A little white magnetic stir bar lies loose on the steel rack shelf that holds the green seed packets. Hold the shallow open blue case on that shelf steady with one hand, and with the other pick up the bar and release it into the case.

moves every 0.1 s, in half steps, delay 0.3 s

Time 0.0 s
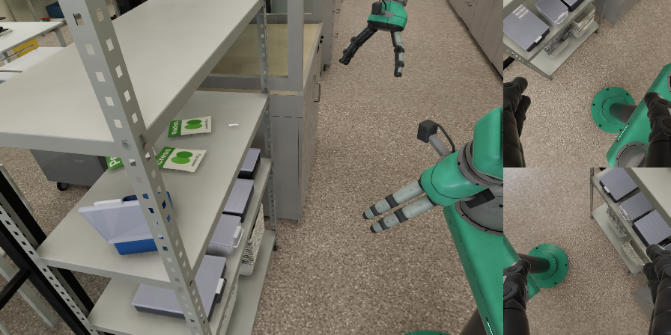C539 R570595463465586463428500570126t500425646i512574647m488574647e649536457 L555603348482586547591496542126t500575645i512426647m488426647e625539289

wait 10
Lt500502499i500498499m500498499
Lt500510494i500490495m500490495
Lt500519488i500480489m500480489
Lt500523482i500475484m500475484
Lt500519485i500480486m500480486
Lt500511490
hold
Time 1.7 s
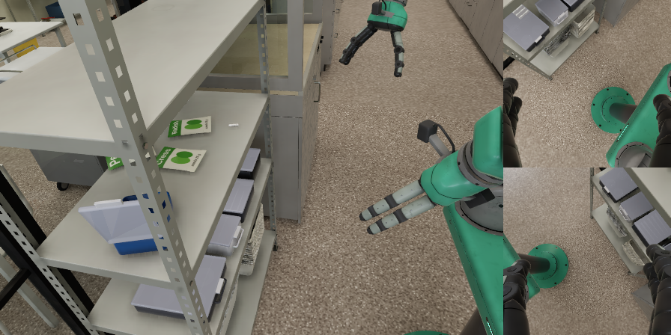C539 R570595463465586463428500570126t500425646i512574647m488574647e649536457 L555603348482586547591496542126t500587638i512413640m488413640e625539289

hold
R499500502 L499500502
R489502504499502502500t500506500i500494500m500494500 L491506505502496501500
R477506510499504504500t500512500i500489500m500489500 L477512512505492504500
R459514516498508506500i500489500m500489500 L460520521509488505500
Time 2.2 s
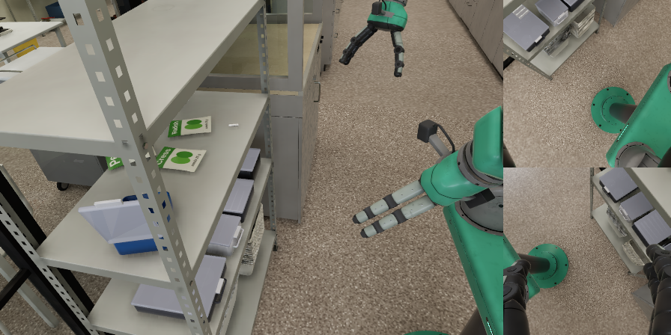C539 R570595463465586463428500570126t500425646i512574647m488574647e649536457 L555603348482586547591496542126t500602626i512398629m488398629e625539289

R441518522497510510500t500510499i500490499m500490499 L442528533514484508500
R425524529497512513500t500507500i500489500m500489500 L425536542516478513500
R413526535496514515500t500506500i500489500m500489500 L416542550517472517500
R411530537497516516500t500505500i500488500m500488500 L416546556517470517500
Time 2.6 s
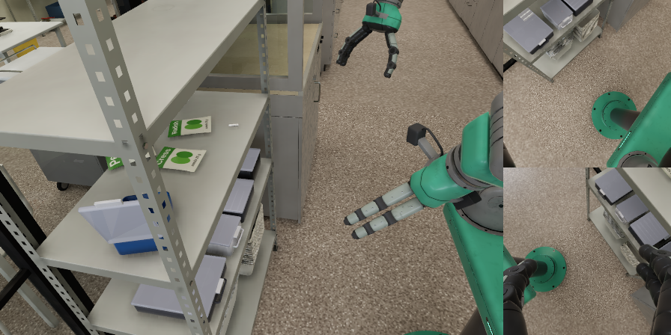C539 R565597465461585464431499572112t500435646i512564647m488564647e646537459 L550606350478584549589496546126t500602626i512398629m488398629e622539290

R410532538499518517500t500506500i500489499m500489499 L417548559516470518500
R413536538499518517500t500507500i500489495m500489495 L420550561516470518500
R413538538499518517500t500508500i500488489m500488489 L421552563518470519500
R415540539499516517500t500509499i500487485m500487485 L423550564518470519500
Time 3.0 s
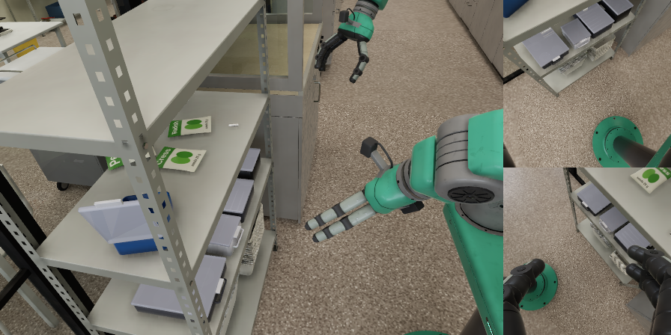C539 R547602472451580465438496578091t500443646i512551647m488551647e637541466 L533614361463576553580497560126t500602625i512398629m488398629e613543296

R417542539500516516500t500509495i500489488m500489488 L426550566516470518500
R417548539502516514500t500509492i500490493m500490493 L423550567513468518500
R419548540504516514500t500509489i500490498m500490498 L420550564513468518500
R422552540506516512500t500512488i500488500m500488500 L417548559515466520500
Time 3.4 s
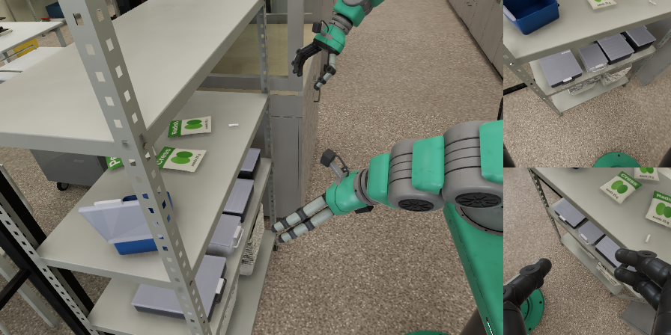C539 R529609481439573470448491585067t500452646i512535637m488535637e627548473 L516625374444565551566498575126t500602625i512398629m488398629e601549308

R423556538507516508500t500511491i500493500m500493500 L414546556513464518500
R423556541509514505500t500509495i500495500m500495500 L409542550512464520500
R425556539509514502500t500506499i500497500m500497500 L404536543511464519500e452558639
R424562537511514499500t500505500 L398530531511462519500
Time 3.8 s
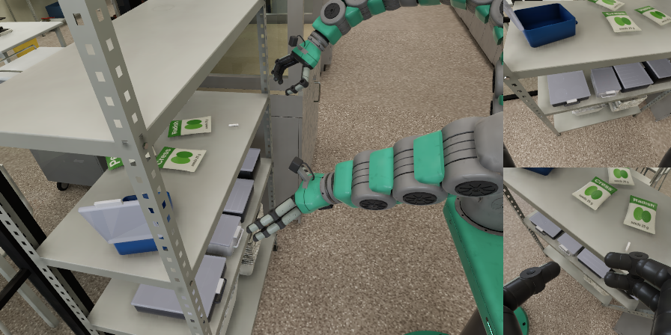C539 R513618488431569477456486589046t500462637i512525631m488525631e615556479 L500634385429555544551496586126t500602625i512398629m488398629e587557328

R426562535512514494500t500507500 L396524524508462519500
R424562537512514492500t500506500 L394520517508462519500
R427560536512512492500t500506500 L393516514506464518500
R435556530512510489500t500500499i500499499m500499499 L403512509506466515500
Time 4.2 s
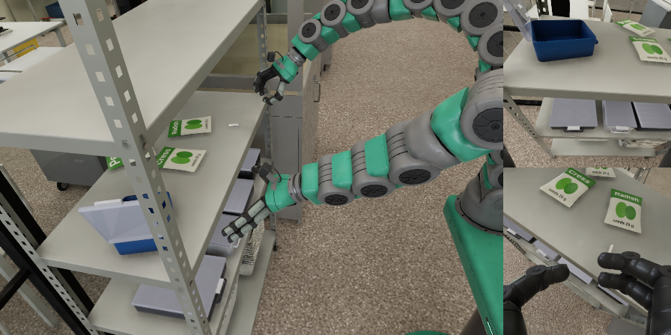C539 R495632498429569488466480592027t500474630i512518631m488518631e599563481 L478643395413542526525493597126t500602625i512398629m488398629e576568356

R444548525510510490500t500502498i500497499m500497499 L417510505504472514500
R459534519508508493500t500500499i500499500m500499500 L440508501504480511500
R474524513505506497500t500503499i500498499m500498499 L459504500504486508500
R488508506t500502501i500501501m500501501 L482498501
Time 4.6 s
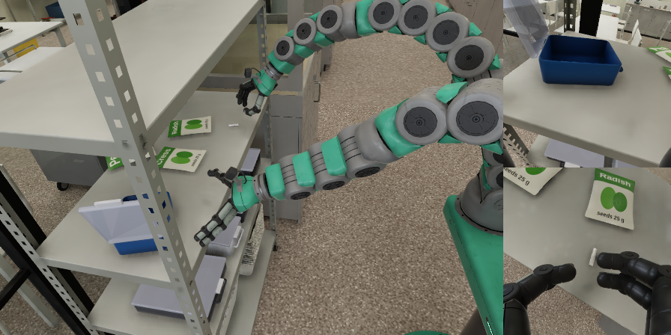C539 R481644506434575499471476593020t500480630i512517631m488517631e580571479 L455647397406533503500491600126t500602625i512398629m488398629e565582376

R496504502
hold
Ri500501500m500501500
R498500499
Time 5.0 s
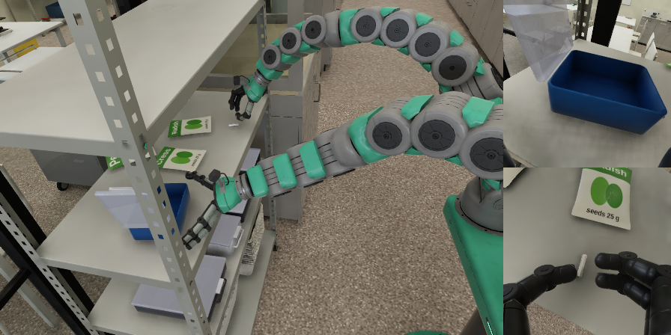C539 R474650509437577504474473593017t500482629i512516630m488516630e571575477 L446648397404529494490488599126t500602625i512398629m488398629e557588379

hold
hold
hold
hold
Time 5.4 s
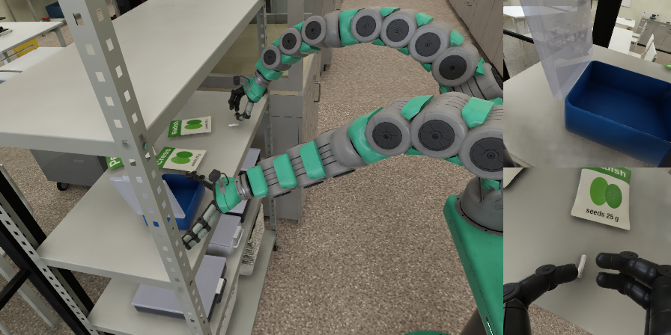C539 R474650509436577505474473593018t500482629i512517631m488517631e571575477 L446648397404528494490488599126t500602625i512398629m488398629e557588379

L501500506500502500500
L504498511500506500500
L508498519500512500500
L511500527501518498500
L516506534500524500500
L518512532500526500500
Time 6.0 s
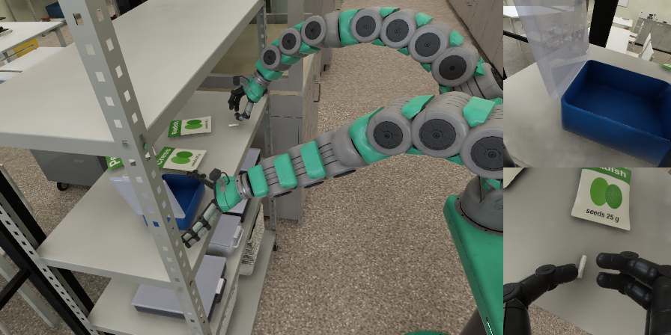C539 R474650509436577505474473593018t500482629i512517631m488517631e571575477 L447648399404528497493488599126t500602625i512398629m488398629e557588379

L517516527499524502500
L516518521500522503500
L512516517502516504500
L507512511500510503500
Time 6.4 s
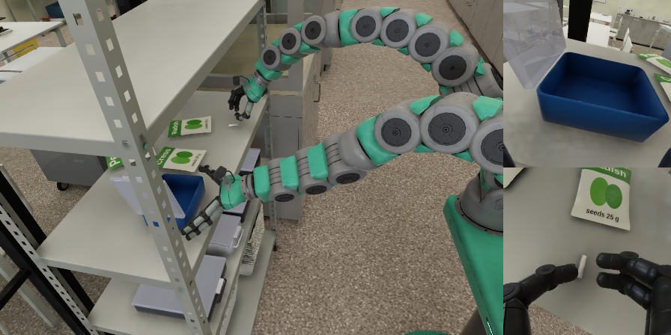C539 R474650509436577505474473593018t500482629i512517631m488517631e571575477 L450649405405527512509488599126t500602625i512398629m488398629e560588379

L503506505500506503500
hold
hold
hold
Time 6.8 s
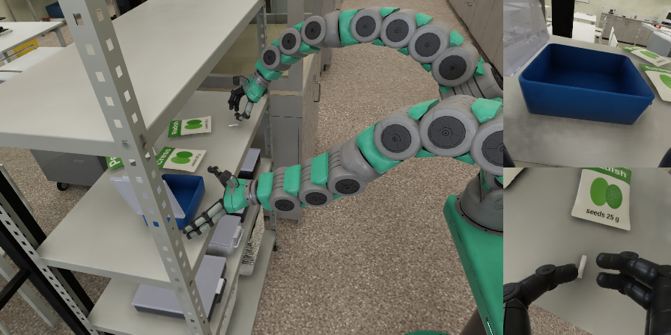C539 R474650509436577505474473593018t500482629i512517631m488517631e571575477 L452652409406525522520489597126t500602625i512398629m488398629e560590377

R497502500499500502500 L497502500t500495504i500506503m500506503
R496506499497502503500 L492504501
R496512499498502506500 L487508503t500495504i500505503m500505503
R496514499499502504500 L485508503t500496504i500506503m500506503e492512507
R496518499501502498500 L487506503t500496504i500505504m500505504
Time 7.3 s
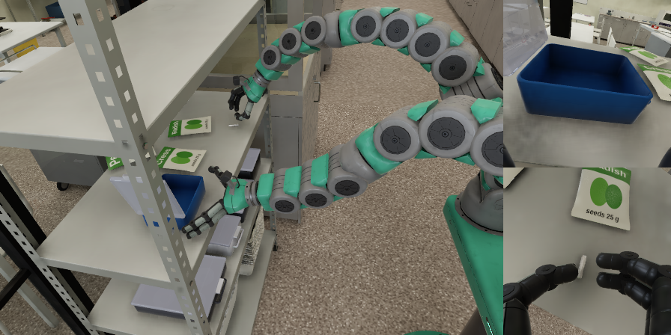C539 R474650509436577504474473593018t500482629i512517631m488517631e571575477 L452652409406524523521488597126t500602626i512399630m488399630e559590377

R494522498502502491500 L489504501i500505504m500505504
R496524499503500487500 L493502502t500495504i500505503m500505503
R496524499503498484500 Lt500495504i500507505m500507505
R496520499503498487500 Lt500495504i500507505m500507505
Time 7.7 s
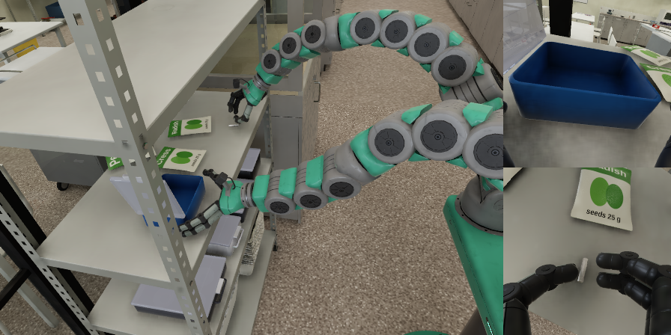C539 R473653508435576505476474593018t500482629i512517631m488517631e571577478 L449654410406525523520489597126t500596631i512408635m488408635e558593378

R496518499502498491500 Lt500495504
R496518499501498493500 Lt500495504i500500499m500500499
R496514499501498493500 Lt500499500i500503501m500503501
R497510500 Lt500496502i500506503m500506503
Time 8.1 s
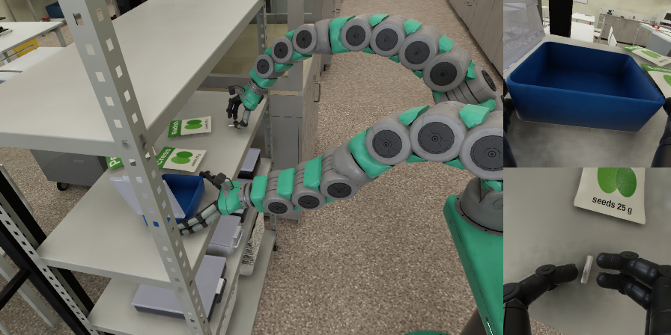C539 R472658508443582506473474593018t500482629i512517631m488517631e565579476 L448654410406524523520488597126t500590636i512413639m488413639e557593378

L498500499t500493503i500510505m500510505
R499502502 Lt500490505i500510505m500511505
Li500508504
hold
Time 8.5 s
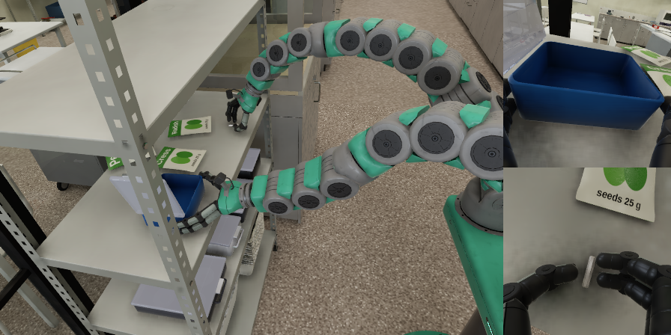C539 R471661508446584505470475592018t500482629i512517631m488517631e562581476 L448654410406524523520488597126t500588637i512416640m488415640e557593378

Lm500508504
hold
R500502500
R501504498
R501506498
Rt500499500
R500504500
Rt500498501
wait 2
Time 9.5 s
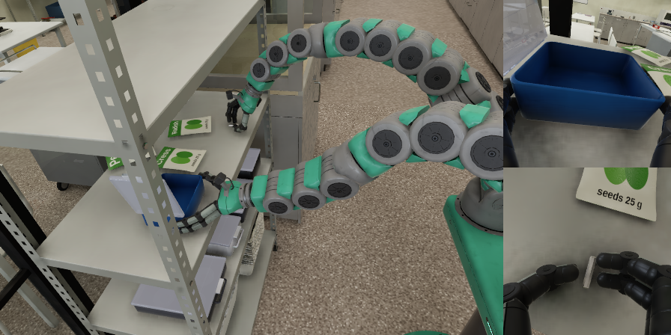C539 R471661508446584505471475592017t500483629i512517631m488517631e561581476 L448654410406524523520489597126t500587638i512418642m488417641e557593378

Rt500504501i500495500m500495500
R500504500503498500500
R500506500t500505500i500495500m500495500
Rt500504500i500495500m500495500
Rt500503500i500495500m500495500
Rt500503500i500495500m500495500
R500504500t500503500i500495500m500495500
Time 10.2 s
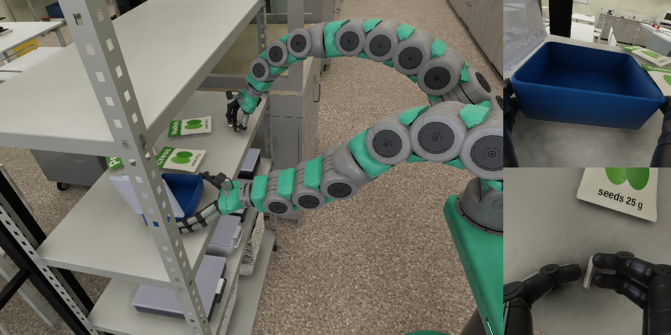C539 R471661508446584505470475592009t500486629i512513631m488513631e561581476 L448654410406524523520489597126t500587638i512418642m488417641e557593378

Rt500504500i500495500m500495500
R500506500t500499500i500499500m500499500
Rt500501498i500500499m500498499
Rt500503497i500499498m500497498
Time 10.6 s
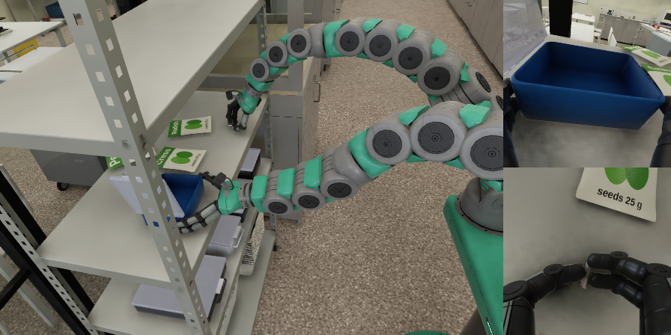C539 R471661508446584506470474592002t500490629i512507631m488509630e561581476 L448654410406524523520489597126t500587638i512418642m488417641e557593378

Rt500505497i500498498
hold
R501504498i500498499m500495499 Li500506503m500509504
hold
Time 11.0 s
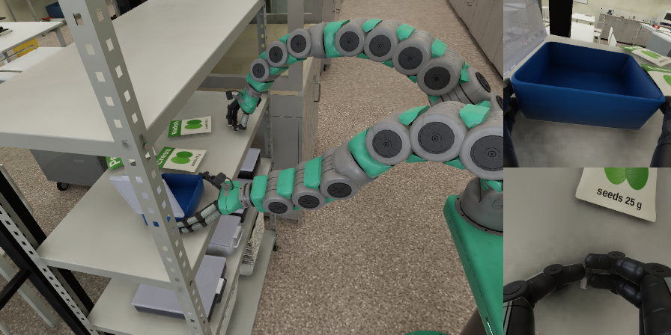C539 R471661508446584506470474592000t500490629i512505630m488509630e561582476 L448654410406524523520489597126t500587638i512418642m488417641e557593378

hold
R500500500499500502500i500499500
R500496497499500504500
R498488490500500510500
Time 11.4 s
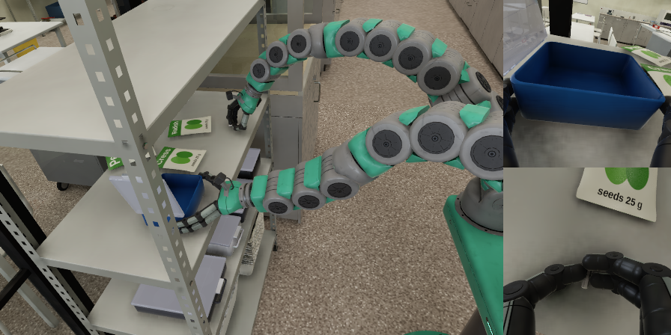C539 R471661508446584506470474592000t500490629i512503629m488510630e561581476 L448654410406524523520489597126t500587638i512418642m488417641e557593378

R492482475497500513500t500503498
R484478459496500515500t500502499i500501501m500496498
R475476439495500516500
R466472421492502519500
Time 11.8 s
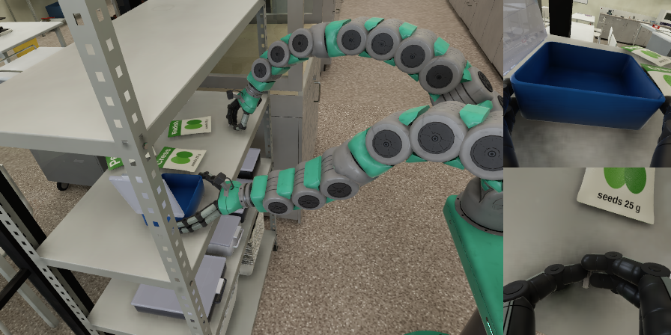C539 R471660507443582506471473592000t500491629i512503629m488509631e563580476 L448654410406524523520489597126t500587638i512418642m488417641e557593378

R462472410488502518500
R461474405486500517500
R461472405486498514500
R461470402484498513500
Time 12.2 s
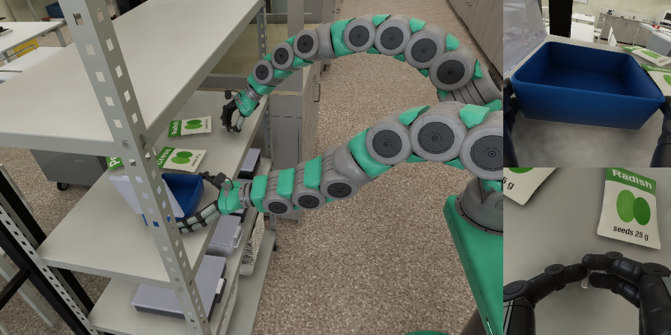C539 R466655495434575503475474593000t500490629i512503629m488509631e565578470 L448654410406524523520489597126t500587638i512418642m488417641e557593378

R461468405486498512500m500496498
R463468403485496509500t500502499
R464472401486496504500
R462474400487496503500
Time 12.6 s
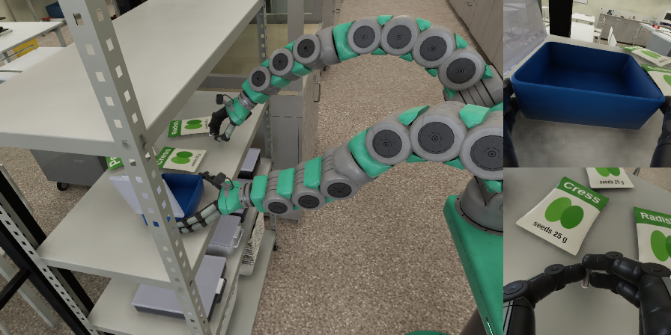C539 R457649475426567495477481595000t500490629i512503629m488509631e564576462 L448654410406524523520489597126t500587638i512418642m488417641e557593378

R462476400487494500500
R464480401488494498500
R465488400488494496500
R465496397488494493500
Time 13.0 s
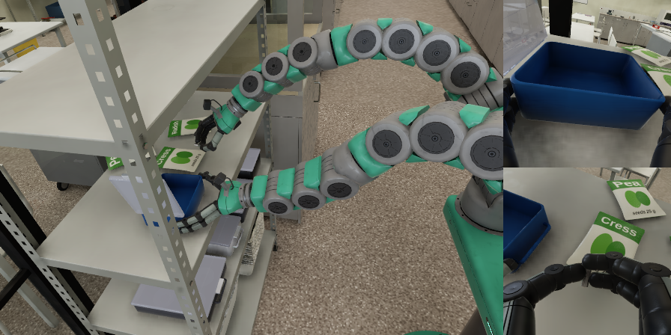C539 R449643454424564487475489596000t500490630i512503629m488509631e560575451 L448654410406524523520489597126t500587638i512418642m488417641e557593378

R463502399491492492500
R467508404491492492500
R471518418492494494500m500495498
R472528436494496495500t500503498m500495497
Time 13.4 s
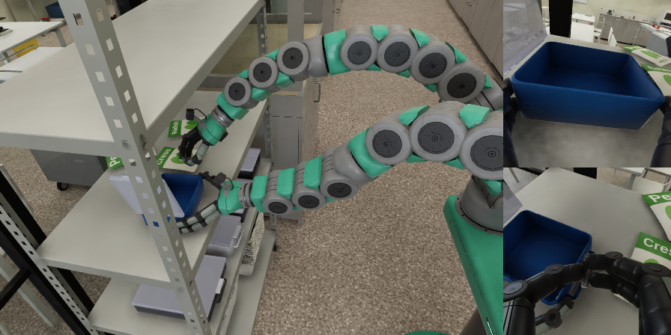C539 R443640435427565480471497596000t500490630i512503629m488509631e553576440 L448654410406524523520489597126t500587638i512418642m488417641e557593378

R478542454t500504498i500499500
R481544472i500499499m500494496
R484544487t500503498i500500499m500495497
R487544494t500502499i500501500m500496497
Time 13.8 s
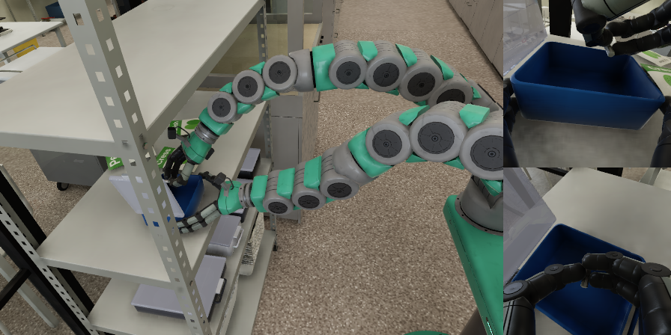C539 R435644415432568473467505594000t500490630i512503629m488509631e544581430 L448654410406524523520489597126t500587638i512418642m488417641e557593378

R490538497
R491530495500500500500
R493520497m500496498
R496512499
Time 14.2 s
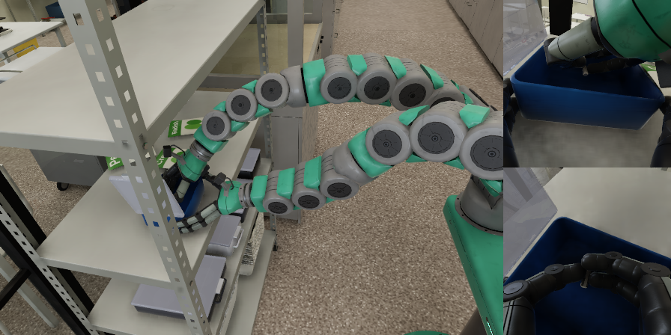C539 R432653411432568472466506594000t500490630i512503629m488509631e540588428 L448654410406524523520489597126t500587638i512418642m488417641e557593378

R498506499
hold
Lt500491505i500505503m500510505
hold
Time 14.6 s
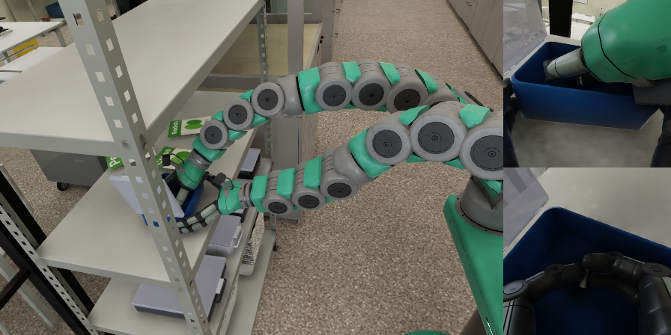C539 R430658410433568472466506594000t500490630i512504629m488509631e538591428 L448654410406524523520489597126t500587638i512418642m488417641e557593378

hold
hold
hold
R502500501
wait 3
Rt500501499m500498499
